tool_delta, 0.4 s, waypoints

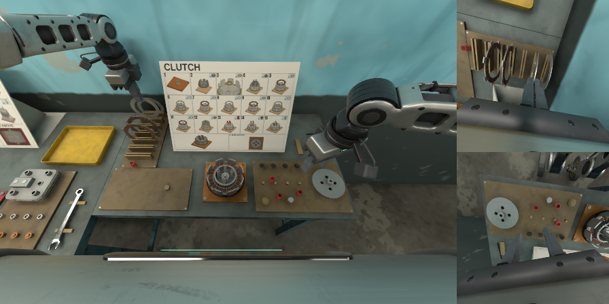R 230 394 212, 0 100 0, -94 0 -33, 42. L -317 391 480, 1 100 2, 3 -2 100, 1. Base. Head 0 57. Camera 527, 0 84 54, 100 0 0

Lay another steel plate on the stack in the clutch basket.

R500500500 L478436428472479527499 B500500500 E500499
